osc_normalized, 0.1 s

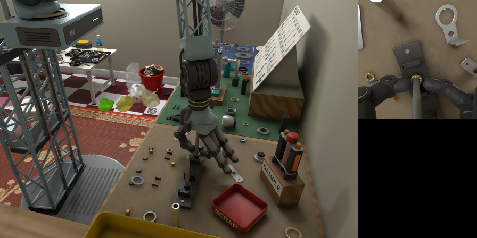R 615 -235 795, 2 0 -100, 89 -46 2, 20, tips 0 -22 158, 30 118 163, 0 21 160, -30 122 159. Base. Camera 634 -916 1359, -10 84 -54, 99 12 0

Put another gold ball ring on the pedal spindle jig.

[-0.003, -0.001, 0.072, 0.000, 0.000, 0.000, 0.70, 0.000, 0.000, 0.000, 0.000, 0.000, 0.000, 0.000, 0.000, 0.000, 0.000, 0.000, 0.000, 0.000, 0.000, 0.000]
